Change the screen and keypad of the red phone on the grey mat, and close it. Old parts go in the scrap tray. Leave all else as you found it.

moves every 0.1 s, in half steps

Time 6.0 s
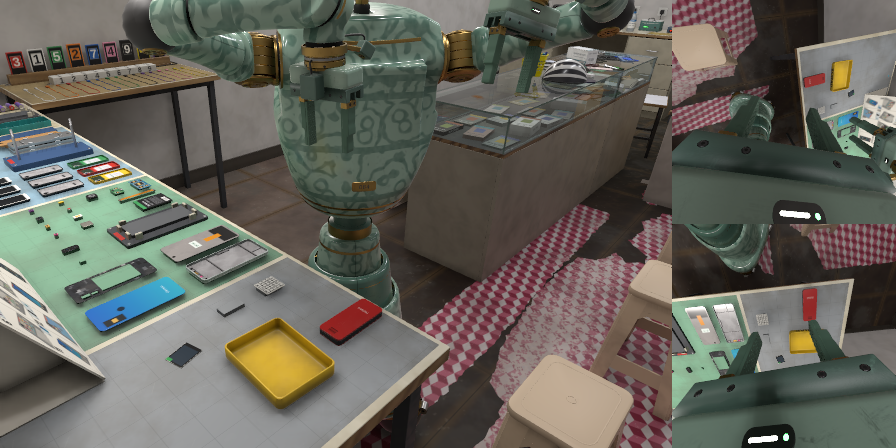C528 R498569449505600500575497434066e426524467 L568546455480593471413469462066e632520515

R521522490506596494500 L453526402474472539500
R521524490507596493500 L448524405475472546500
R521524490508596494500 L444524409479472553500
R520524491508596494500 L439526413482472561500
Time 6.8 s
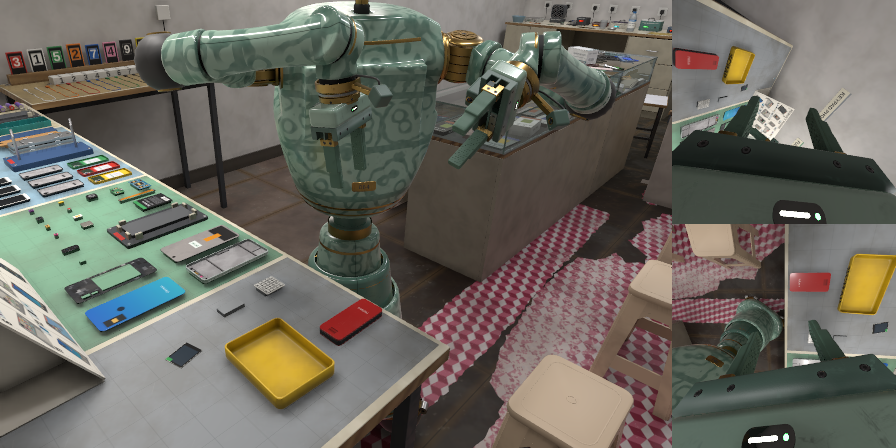C528 R506580444513599501449507414066e431537462 L544559420435547440487416448066e628558502

R513532490513596496500e508548491 L452548472511486580500
R513534490514596497500 L464548488512490568500
R508536489514594500500 L477542497512494551500
R506538489514594500500 L485540504512498539500
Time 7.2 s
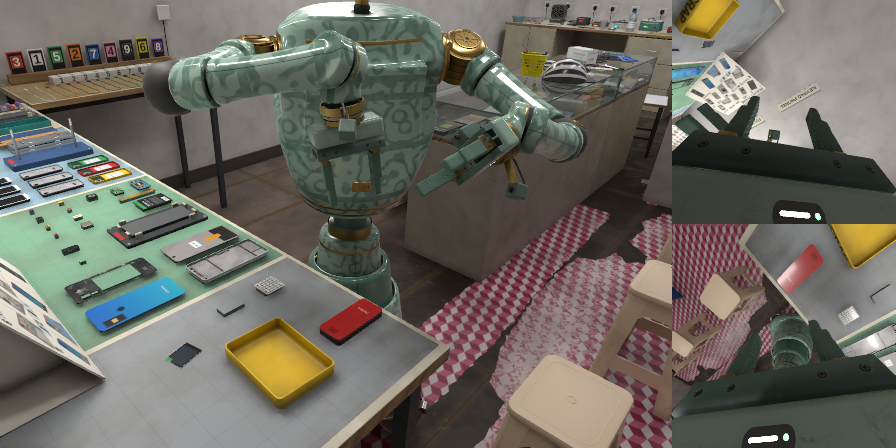C528 R509589441515599500403515480066e433547460 L535570416423514437536429440066e621582505

R501544487513594501500 L485548510513498538500
R496550485513594504500 L482560513516498541500
R486556483511590508500 L483574520520500542500
R477560483509580511500 L483586529525500541500e457584556
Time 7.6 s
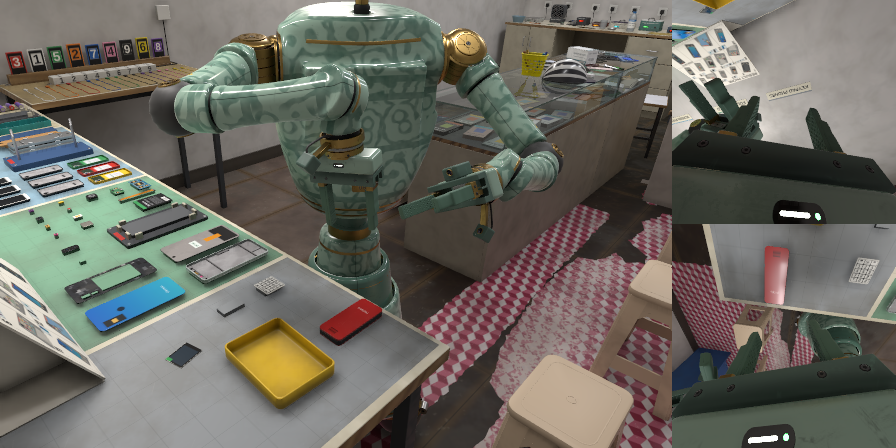C528 R507601437511599500413509548066e434556460 L532586420422499438555452432066e615598512

R470556485506560514500 L485590536524498535500
R467546488503540514500 L485590538523498528500
R473532493500522511500 L485592541522500524500
R482520496500510508500 L485590544523500520500
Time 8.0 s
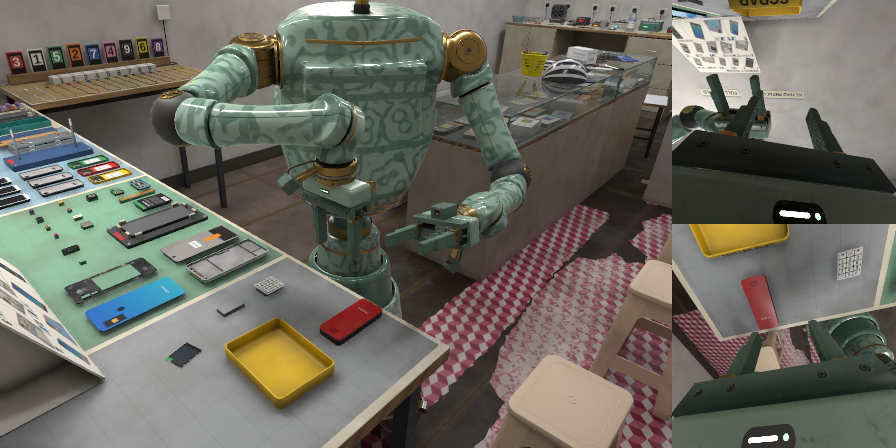C528 R501610435502600500428501570066e433560461 L529606428423494436563478426066e605614526

R490510499500504506500 L485588547523500514500
R496504499 L485588547523498511500
L485578544520500508500
R499500501500500500500 L488564538514500505500
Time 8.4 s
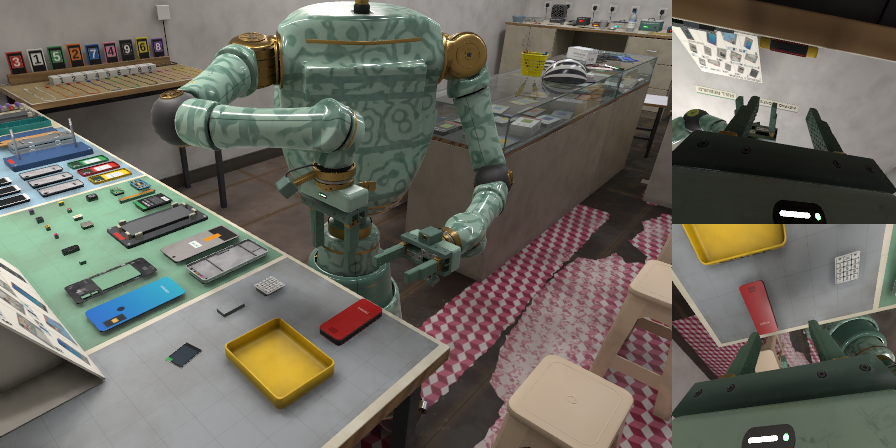C528 R500611434500600500429500570066e434561461 L525624438424498435565495424066e600620538

L490542527510500504500
L493524516507500501500
L499512507
L500506503
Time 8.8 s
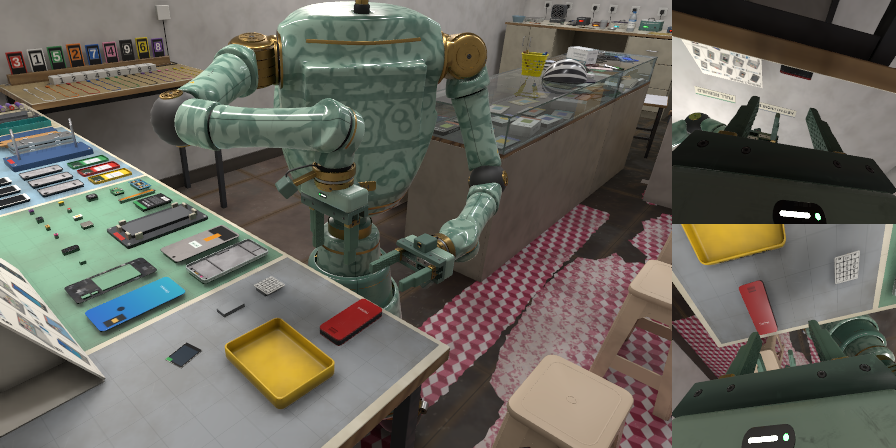C528 R500611435500600500429500571066e433561461 L524630441424500435565499424066e598622543

L500502503
L500500503501500501500
hold
L500500500
hold
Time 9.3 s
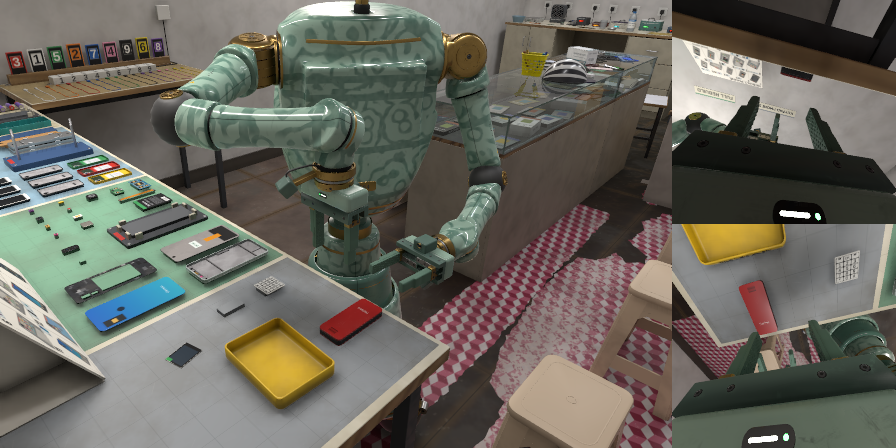C528 R500611435500600500429500570066e433561461 L524630442424500435565500424066e597622543

hold
L496506493500498500500
L488516483500494500500
L478530468501488499500
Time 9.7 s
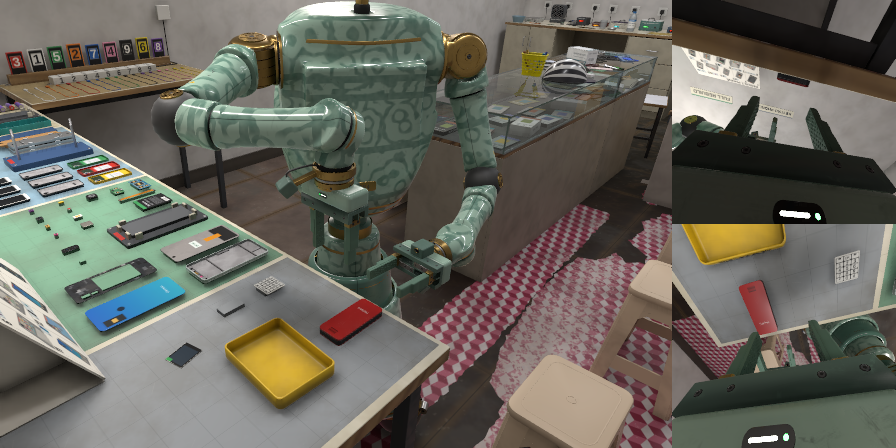C528 R500611435500600500429500570066e433561461 L523633439426500432568500426066e595623542

L471538458501484499500
L468528458501488499500
L470516465
L476506473
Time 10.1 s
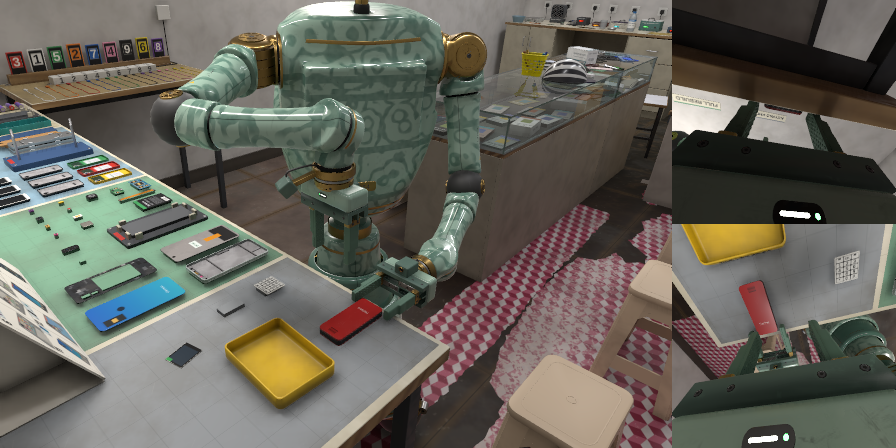C528 R500611435500600500429500570066e433561461 L516638431431501428572501431066e582624537

L483504480
L490502487
L494500494
hold
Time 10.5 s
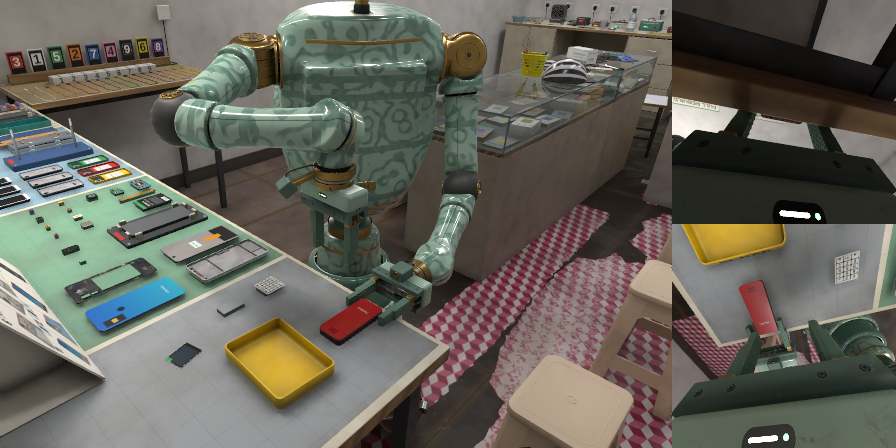C528 R500611435500600500429500570066e433561461 L514639428431501428572501431066e579624534

hold
hold
L500500500499500499474
hold
hold
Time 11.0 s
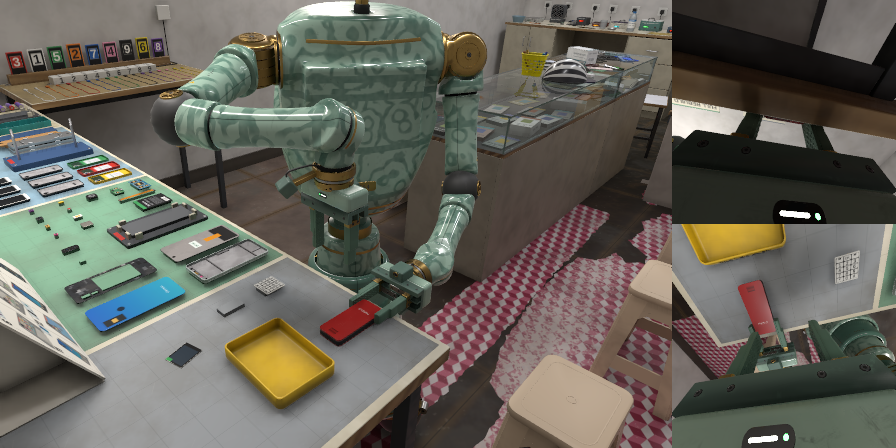C528 R500611435500600500429500570066e433561461 L514639428431501428572500431050e579624534

hold
L499498501
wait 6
L500498503
hold
